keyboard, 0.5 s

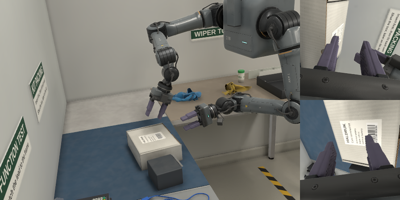R -41 613 1369, -44 89 -14, 85 46 27, 54. L 98 651 1327, -93 21 -29, -20 -98 -6, 40. Base. Camera 797, -4 37 93, 100 10 0

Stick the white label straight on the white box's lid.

R> a6 r18 w5 z16
